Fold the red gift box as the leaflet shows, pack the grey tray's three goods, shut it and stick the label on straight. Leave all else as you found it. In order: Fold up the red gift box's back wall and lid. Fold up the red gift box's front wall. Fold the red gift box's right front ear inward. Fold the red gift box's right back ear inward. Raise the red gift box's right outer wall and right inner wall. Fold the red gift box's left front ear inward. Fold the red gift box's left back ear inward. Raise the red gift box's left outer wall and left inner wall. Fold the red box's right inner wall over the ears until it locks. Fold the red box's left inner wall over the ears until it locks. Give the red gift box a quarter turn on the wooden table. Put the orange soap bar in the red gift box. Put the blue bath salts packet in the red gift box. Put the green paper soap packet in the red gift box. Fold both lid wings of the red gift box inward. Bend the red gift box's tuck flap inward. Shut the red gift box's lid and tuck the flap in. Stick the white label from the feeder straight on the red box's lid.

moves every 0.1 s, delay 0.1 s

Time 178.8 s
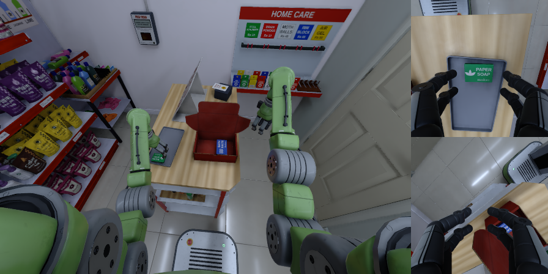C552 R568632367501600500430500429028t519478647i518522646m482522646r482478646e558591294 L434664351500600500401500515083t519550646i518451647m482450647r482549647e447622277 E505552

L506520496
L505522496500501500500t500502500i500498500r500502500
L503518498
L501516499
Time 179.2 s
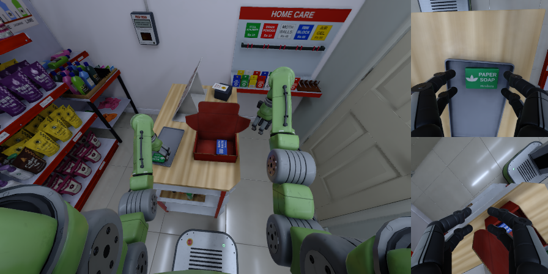C552 R568632367501600500430500429028t519478647i518522646m482522646r482478646e558591294 L436671350500600500401500516087t519552647i518448647m482449647r482552647e448625276 E505552

L500514499
L500509499
hold
hold
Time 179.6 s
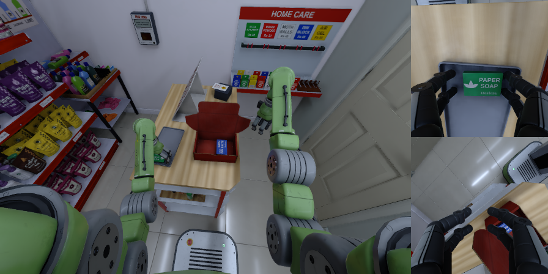C552 R568632367501600500430500429028t519478647i518522646m482522646r482478646e558591294 L436676350500600500401500516088t519552647i518448647m482449647r482552647e448628275 E505552

hold
Lt500493500i500505500m500505500r500495500
Lt500487500i500511500m500511500r500489500
Lt500488500i500512500m500512500r500488500
Li500510500m500510500r500490500
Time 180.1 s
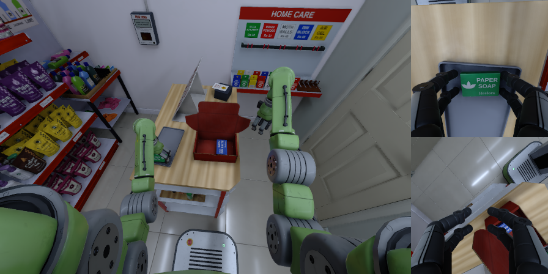C552 R568632367501600500430500429028t519478647i518522646m482522646r482478646e558591294 L436676350500600500401500516072t519543647i518455647m482455647r482545647e448628275 E505552

Lt500507500i500502500m500501500r500499500
Lt500503500i500507500m500506500r500494500
L500499499t500497500i500512499m500511499r500488499
Lt500493499i500515498m500514498r500484498
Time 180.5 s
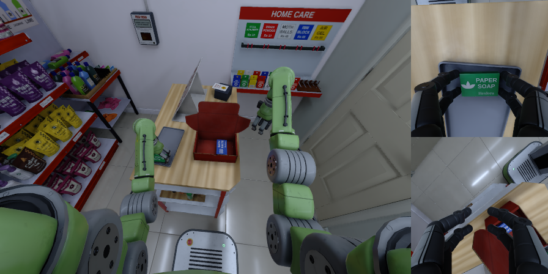C552 R568632367501600500430500429028t519478647i518522646m482522646r482478646e558591294 L436676350500600500401500516073t519545647i518457647m482458647r482544647e448628275 E505552

hold
Lt500495500i500512499
hold
hold
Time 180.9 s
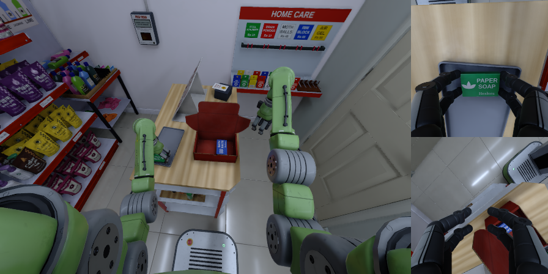C552 R568632367501600500430500429028t519478647i518522646m482522646r482478646e558591294 L436676350500600500401500516069t519543647i518459646m482460646r482544647e448628275 E505552

L500491499
L501482499
L506473500
L514470501
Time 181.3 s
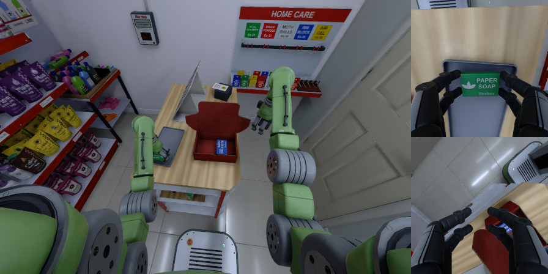C552 R568632367501600500430500429028t519478647i518522646m482522646r482478646e558591294 L436671350500600500401500516069t519543647i518459646m482460646r482544647e448626275 E505552

L530471503500499500500
L545474505500498500500
L556478507
L561480509500498500500
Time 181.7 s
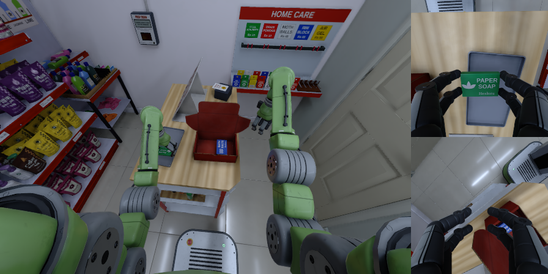C552 R569632367501600500430500429028t519478647i518522646m482522646r482478646e558591294 L450660352500600500401499514069t519543647i518459646m482460646r482544647e451620277 E505552

L562483509
L562485509500499499500
L562488509500499499500
L562490510500498499500e526487521
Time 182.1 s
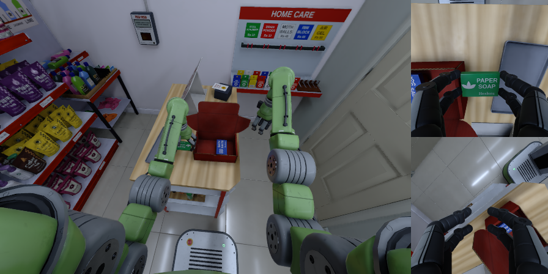C552 R568632367501600500430500429028t519478647i518522646m482522646r482478646e558591294 L476653357499600500401499512069t519543647i518459646m482460646r482544647e460612283 E505552

L563494511500498499500e528489522
L563496511e530489522
L564496511501499499500
L561497511501498499500
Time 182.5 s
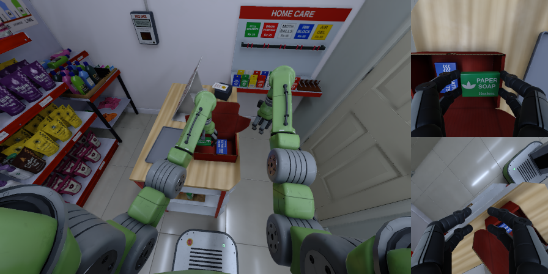C552 R568631367501600500430500429028t519478647i518522646m482522646r482478646e558591294 L502650361499600499400499510069t519543647i518459646m482460646r482544647e471605291 E505552

L552497509
L538498507
L520498503
hold
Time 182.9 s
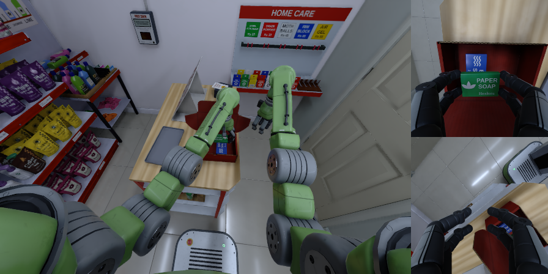C552 R568631367501600500430500429028t519478647i518522646m482522646r482478646e558591294 L522649365499600500400499508069t519543647i518459646m482460646r482544647e483599299 E505552

hold
Lm500511499
hold
hold
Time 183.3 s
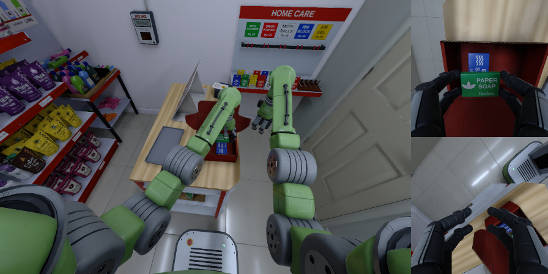C552 R568631367501600500430500429028t519478647i518522646m482522646r482478646e558591294 L523649365500600500400500508069t519543647i518459646m482460646r482544647e484599299 E505552

L499500500
L498500500
hold
hold
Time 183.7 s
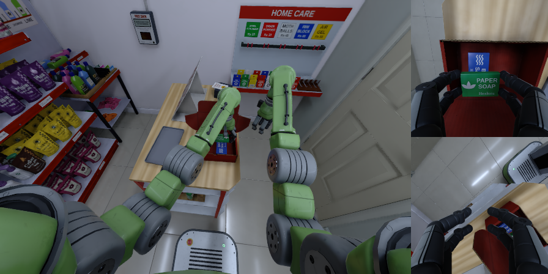C552 R568631367501600500430500429028t519478647i518522646m482522646r482478646e558591294 L523649366500600500400500508069t519543647i518459646m482460646r482544647e484599299 E504552

hold
L499500498
L499503498500499500500
L499516498
L499529498
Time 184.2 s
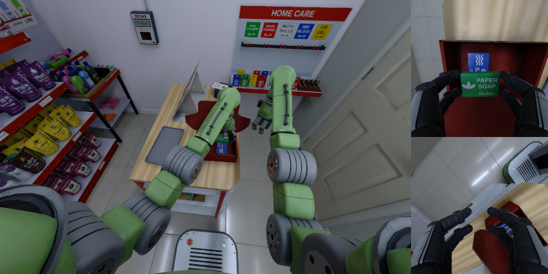C552 R568631367501600500430500429028t519478647i518522646m482522646r482478646e558591294 L523650366500600500400500508069t519543647i518459646m482460646r482544647e484599299 E505552

L499532498
L499526499
L499517499
L499510499
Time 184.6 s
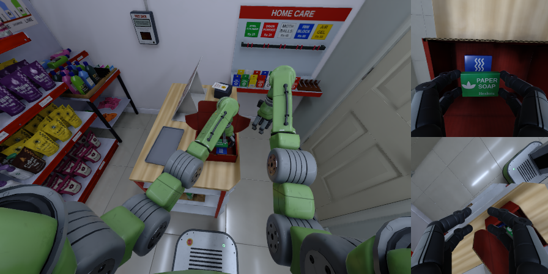C552 R568631367501600500430500429028t519478647i518522646m482522646r482478646e558591294 L523662365500600500400500507069t519543647i518459647m482460646r482544647e484605298 E505552

L499504499
hold
L499499499
hold
Lt500497499i500509499m500509499r500488499
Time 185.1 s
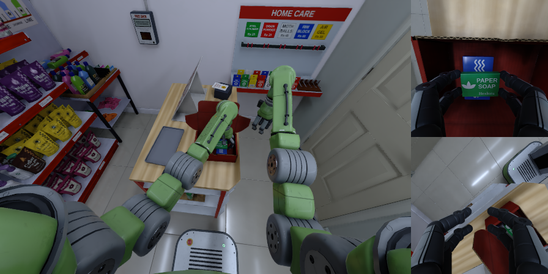C552 R568631367501600500430500429028t519478647i518522646m482522646r482478646e558591294 L523665365500600500400500507069t519543647i518459647m482460646r482544647e483606298 E505552

Lt500499500i500503500m500503500r500496500
Lt500501500i500499500m500499500r500501500
Lt500501500r500501500
Lt500502500i500498500m500498500r500501500
Lt500502500i500498500m500498500r500502500
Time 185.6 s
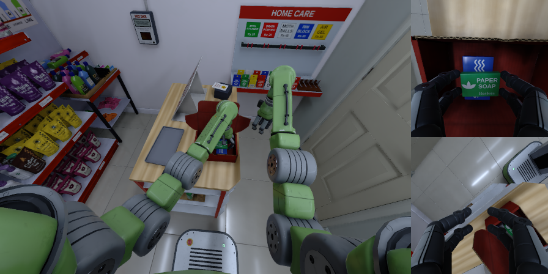C552 R568631367501600500430500429028t519478647i518522646m482522646r482478646e558591294 L523665365500600500400500507072t519545647i518457647m482458646r482546647e483606298 E505552

Lt500504500i500496500m500496500r500504500
Lt500502500
Li500496500m500495500r500501500
hold
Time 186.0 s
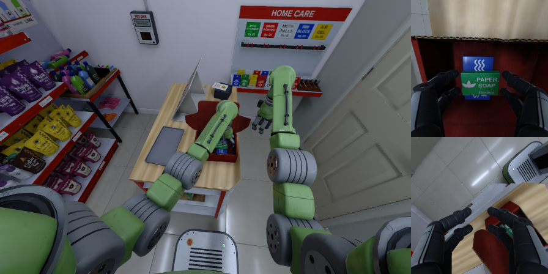C552 R568631367501600500430500429028t519478647i518522646m482522646r482478646e558591294 L523665365500600500400500507079t519548647i518454647m482455647r482549647e483606298 E505552

hold
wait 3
L499496499
L499479499
L499464499
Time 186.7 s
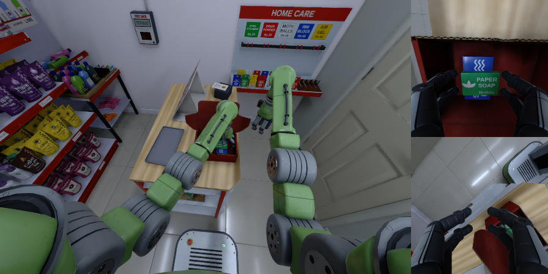C552 R568631367501600500430500429028t519478647i518522646m482522646r482478646e558591294 L523665365500600500400500507081t519548647i518452647m482452647r482549647e483606298 E505552

L499471499
L499488498
hold
hold
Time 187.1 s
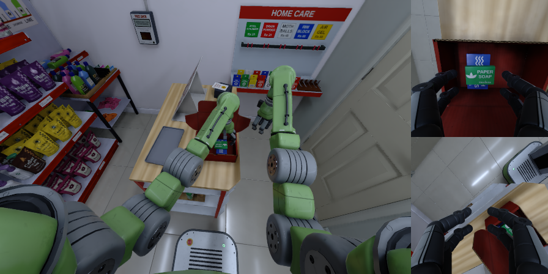C552 R568631367501600500430500429028t519478647i518522646m482522646r482478646e558591294 L523655365500600500400500507081t519548647i518452647m482452647r482549647e484601299 E505552

hold
R499494499e500492501 L499495499e500498502
R499485498e500485502 L499486498e500491502
R499478498e501481503 L499478499e501484502
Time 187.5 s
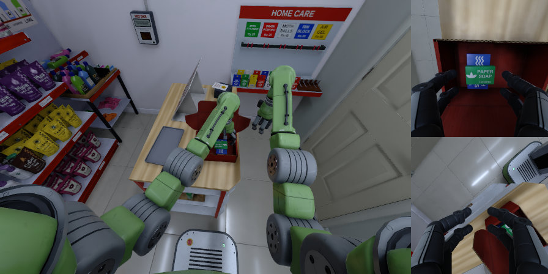C552 R568631367501600499430500429028t519478647i518522646m482522646r482478646e558590294 L523655365500600500400500507081t519548647i518452647m482452647r482549647e484601299 E505552

R499480498e501482503 L498480498e501483502
R499483499e500483503 L499483498e500484502
R499484499e500485503 L499485499e500483501
R499487499e500486502 L499486500e500484502
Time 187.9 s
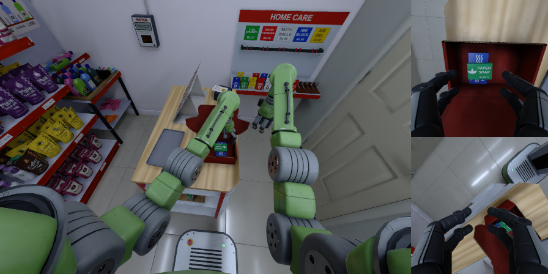C552 R568629367501600500430500429028t519478647i518522646m482522646r482478646e558589294 L523653365500600500400500507081t519548647i518452647m482452647r482549647e484602299 E505552

R499493499e500491501 Le500489501
R499498498e500498502
hold
Re500500502 Le500500501
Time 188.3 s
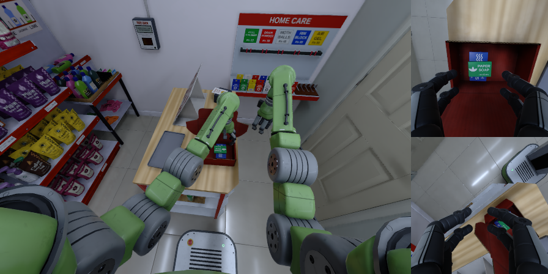C552 R568631367501600500430500429028t519478647i518522646m482522646r482478646e558590294 L523655365500600500400500507081t519548647i518452647m482452647r482549647e484602299 E505552

hold
R496499501500497500500 L497498498500502500500t500496500i500503500m500503500r500497500
R487501509500486500500t500504499i500495499m500495499r500505499 L488494496500509500500t500490500i500509500m500509500r500491500
R478502518500474500500t500501500i500499500m500499500r500501500 L476488495500517500500t500488500i500512500m500512500r500488500
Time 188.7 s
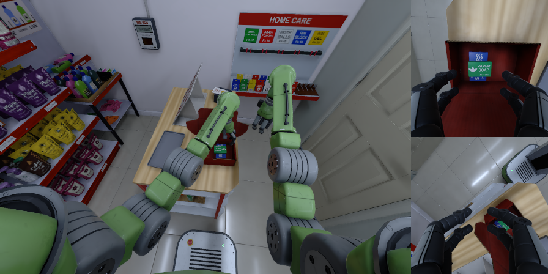C552 R568630368501600500431500428028t519478647i518522646m482522646r482478646e558589294 L522654365500600500400500508080t519547647i518452647m482452647r482549647e484602299 E505552

R473502522500468500500t500503499i500496499m500496499r500505499 L464484494500526500500t500490500i500512500m500512500r500488500
R472502523501468501500t500498501i500501501m500501501r500498501e490498523 L455480492500532500500t500489500i500512500m500512500r500488500
R472502522501468501500e489496521 L451478491500535500500t500488500i500512500m500512500r500488500
R476502519501470500500 L452477493499536500500t500488500i500512500m500512500r500488500
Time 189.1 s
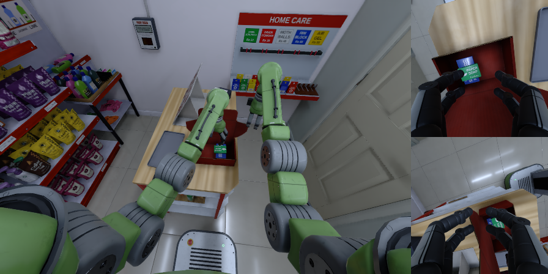C552 R558632376500600499465499406023t519481646i518519646m482519646r482482646e554590302 L509648363500600501409500541052t519534647i518466647m482466647r482535647e476604294 E504552

R485501511501481500500r500499500 L455478499499536501500t500498500i500503500m500502500r500497500
L457477507499536501500t500491497i500513496m500513496r500487496
L460477520500536501500t500497500i500503500m500503500r500497500
L465477532500536501500t500495498i500507498m500507498r500493498
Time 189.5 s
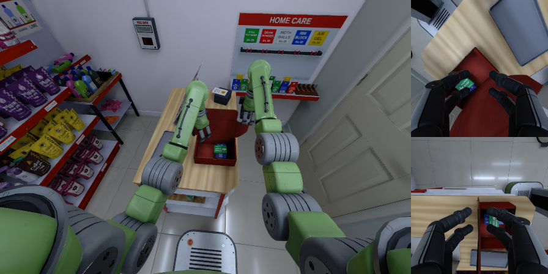C552 R552633382500600500493500400026t519479647i518521647m482521647r482479647e552589307 L491639363501600500441500581032t519524646i518476646m482476646r482525646e468602293 E505552

R500499499 L473482541500535501500t500487496i500518494m500518494r500482494
L482488544500534500500t500498500i500503500m500503500r500497500
L494496540500529500500t500493498i500510497m500510497r500490497
L502501530501521500500t500509503i500489504m500489504r500510504
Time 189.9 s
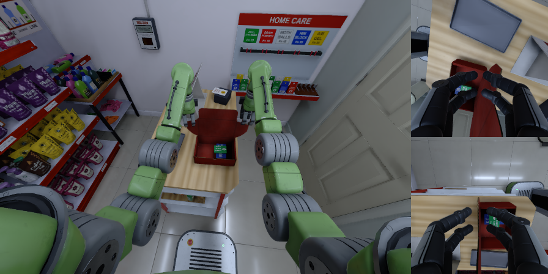C552 R552633382500600500493500400026t519479647i518521647m482521647r482479647e551589307 L479632379500600499488501599007t519512643i518490642m482490642r482511642e465597308 E505552

L504502514502511500500r500509503
L502500503
L501499497
hold
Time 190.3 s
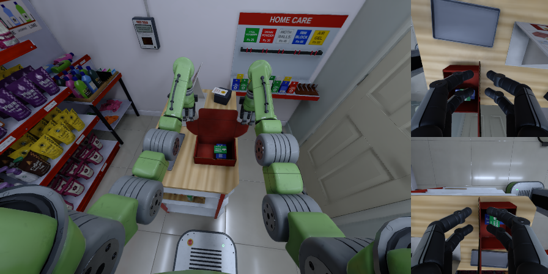C552 R552633382500600500493500400026t519479647i518521647m482521647r482479647e551589306 L479633387500600500508500600024t519521646i518481646m482481646r482519646e466596315 E505552

Le500478496
hold
L501500499
hold
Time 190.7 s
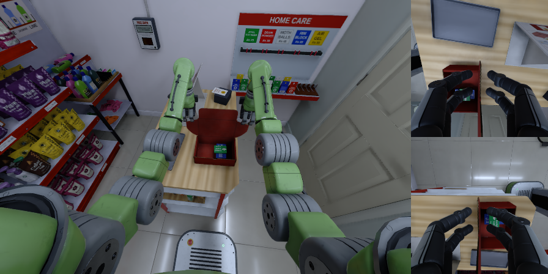C552 R552633382500600500493500400026t519479647i518521647m482521647r482479647e552589307 L480633387500600500507500600026t519521646i518479646m482479646r482521646e466597315 E505552

R500498498
L500498497
hold
L500499498
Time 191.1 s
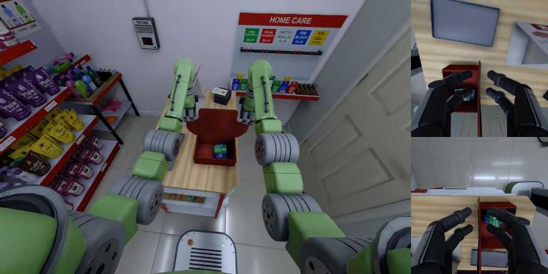C552 R552633382500600500493500400026t519479647i518521647m482521647r482479647e551589306 L480633387500600500507500600026t519521646i518479646m482479646r482521646e466597315 E505552

R500507498 L500507498
R500519498 L500518498500499500500
R500528497500501500500 L499527497
R500530498 L499528497500498500500
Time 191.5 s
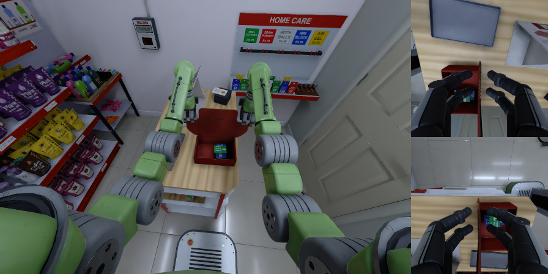C552 R552636382500600500493500400026t519479647i518521647m482521647r482479647e552591306 L480637387500600500507500600026t519521646i518479646m482479646r482521646e466599315 E505552

R500522498 L499521497
R500510498 L500510497
R500501498
hold
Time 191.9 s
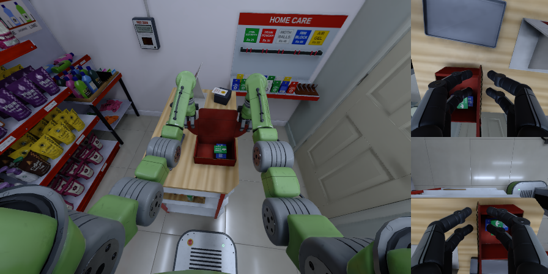C552 R552645382500600500492500400026t519479647i518521647m482521647r482479647e552597305 L480645387500600500505500600026t519521646i518479646m482479646r482521646e466605313 E505552

hold
hold
hold
R500498498 L499498498
hold
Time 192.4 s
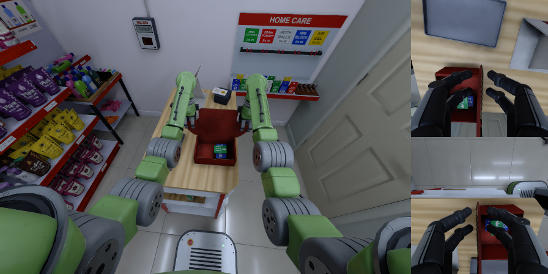C552 R552645382500600500492500400026t519479647i518521647m482521647r482479647e552597305 L480645387500600500505500600026t519521646i518479646m482479646r482521646e466605314 E505552

hold
L500499498
hold
Rt500504500i500496500m500496500r500504500 Lt500497500i500503500m500503500r500497500
Rt500506500i500494500m500495500r500505500 Lt500496500i500504500m500504500r500496500
Rt500506500m500495500r500505500 Lt500496500i500504500m500504500r500495500
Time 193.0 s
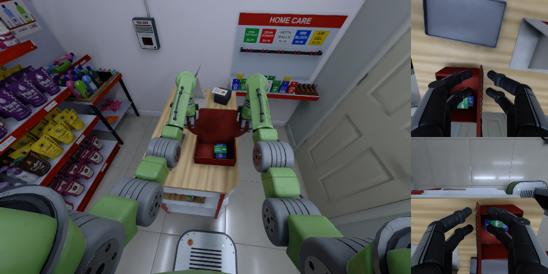C552 R552645381500600500492500400025t519480647i518520647m482520647r482480647e552597305 L480645387500600500505500600025t519521646i518480646m482480646r482521646e466605314 E505552

Rt500506500i500494500m500495500r500505500 Lt500496500i500504500m500504500r500495500
Rt500506500i500494500m500495500r500505500 Lt500496500i500504500m500504500r500495500
Rt500506500i500494500m500495500r500505500 Lt500496500i500504500m500504500r500495500
Rt500506500i500494500m500494500r500506500 Lt500496500i500504500m500504500r500495500
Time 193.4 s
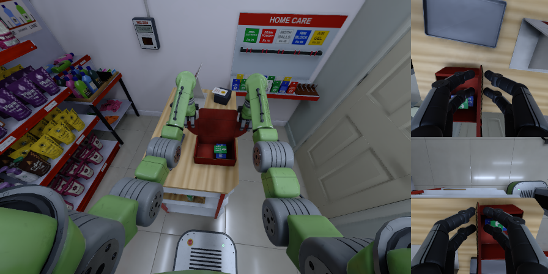C552 R552645381500600500492500400010t519488647i518513647m482514647r482486647e552597305 L480645387500600500505500600015t519515646i518485646m482485646r482515646e466605314 E505552

Rt500506500i500494500m500494500r500506500 Lt500496500i500504500m500504500r500495500
Ri500494500m500494500r500506500 Lt500496500i500504500m500504500r500495500
Rt500502499i500497499m500498499r500502499 Lt500496500i500504500m500504500r500495500
Rt500512494i500482491m500484492r500516492 Lt500496500i500504500m500504500r500499500
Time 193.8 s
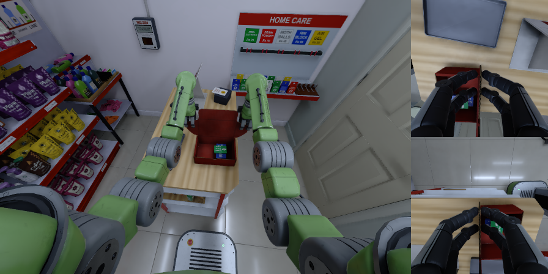C552 R552645381500600500492500400000t519493648i518509648m482509647r482492647e552597305 L480645387500600500505500600005t519510646i518489646m482489646r482509647e466605314 E505552

Rt500522487i500469480m500471482r500528482 Lt500495500i500505500m500505500
Rt500527482i500463473m500465475r500535475 Lt500499500i500501500m500501500r500497499
Rm500466476r500534476 Lt500490494i500516492m500516492r500482491
Rt500526484 Lt500480488i500528482m500528482r500469481
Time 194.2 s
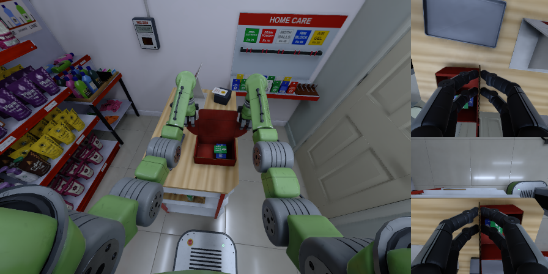C552 R552645381500600500492500400000t519494646i518507647m482506646r482494646e552597305 L480645387500600500505500600000t519508647i518492647m482492647r482509647e466605314 E505552

Rr500533477 Lt500475484i500535475m500535475r500464475
Ri500464475r500533478 Li500534476m500534476
Li500534477m500534477
Lt500477486
Lr500466477
hold
R499499497500502500500 L500498497500498500500
R499499495500510500500 L500498495500491500500
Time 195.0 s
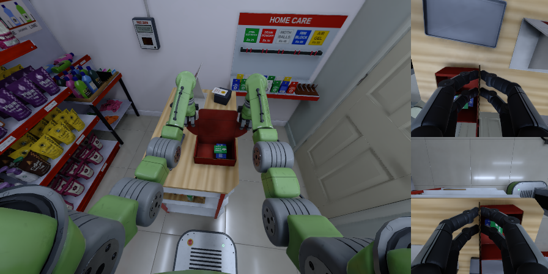C552 R552645381500600500492500400000t519495646i518507646m482506646r482494646e552597305 L480645387500600500505500600000t519506645i518493646m482493646r482506646e466605313 E505552

R497499492500520500500 L501499492500482500500
R496499488500530500500 L503499488500471500500
R494498486501536500500 L504498485500464500500
R491498486501540501500 L506498485500461500500
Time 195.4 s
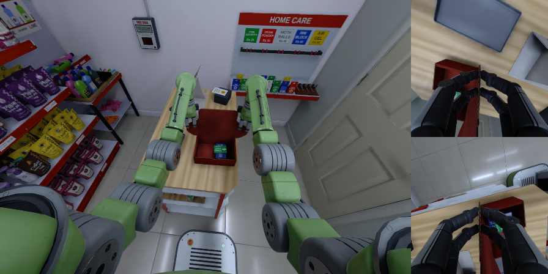C552 R552645378500600500460500408000t519494646i518507646m482506646r482494646e551597302 L480645384500600500474500597000t519506645i518494645m482493646r482506646e466605311 E505552

R490499487500541501500 L508498486500460500500
R488499489500541501500 L510499487500459500500
R487499491500541500500 L511500489500459500500
R486499493500541500500 L512499490500459500500
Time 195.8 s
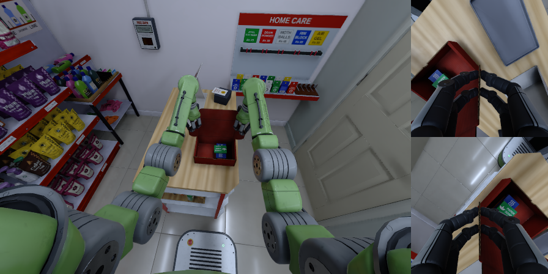C552 R548645374500600500417500445000t519494646i518507646m482506646r482494646e550596298 L483645379500600500426499567000t519506645i518493645m482493645r482506646e466605307 E505552

R486499495500540501500 L513499492500459499500
R485499497500540501500e494499501 L513499494500460499500
R486499498500538500500e494501503 L513499495499462500500e503495499
R488499499500533500500i500463474m500467478e495499502 L511499497500468500500
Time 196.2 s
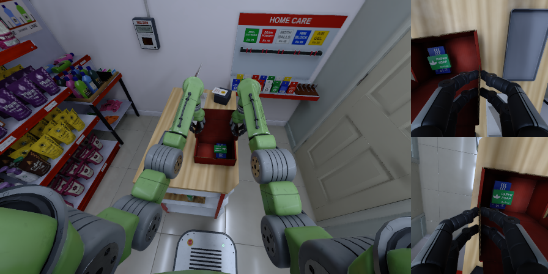C552 R542645373500600500400500499000t519494646i518507646m482506646r482494646e548594296 L488645376500600500401500516000t519506645i518493645m482493646r482506646e468602304 E505552

R491499499500524500500e496499502 L508499498500476500500
R495499498500513500500 L504499498500487500500
hold
hold
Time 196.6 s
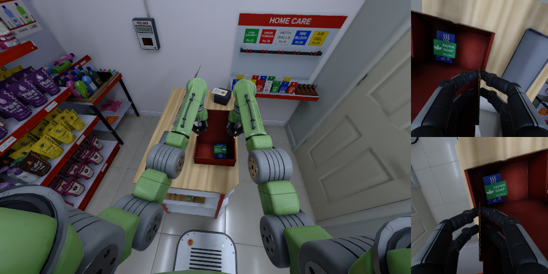C552 R539646372500600499404500528000t519494646i518507646m482506646r482494646e546594296 L491646376500600500401500487000t519506645i518493645m482493646r482506646e470601303 E505552

R500499498501499500500t500525485i500465476m500468479r500531480 Lt500478486i500532478m500533478r500468478
R501499498501495500500t500512494i500481491m500483492r500516492 L498499498500504500500t500489494i500517491m500517491r500483491
R503499498500491500500t500499500i500499500m500499500r500501500 L496499498500509500500t500501500i500501500m500501500r500499500
R505499498500485500500i500501500m500501500r500499500 L494499499500515500500i500499500m500499500r500501500
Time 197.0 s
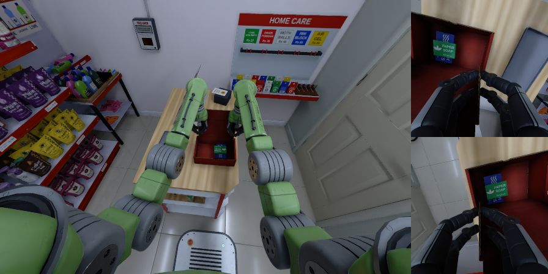C552 R540646372500600500403500524000t519494647i518507647m482507646r482493646e546595296 L491646376500600500400500491000t519507646i518493646m482493646r482506646e470601303 E505552

R507499498500480500500t500499500i500502500m500501500r500499500 L493499499500520500500t500501500i500498500m500499500r500501500
R508499499500477500500t500499499i500502499m500501499r500499499 L492499500500524500500t500501499i500498499m500499499r500501499
R509499499500474500500t500498499i500503499m500503499r500498499 L491499501500527500500t500502499i500497499m500497499r500502499
R510499500500471500500t500491499i500509500m500509500r500491500 L491498502500529500500t500509500i500491500m500491500r500511500
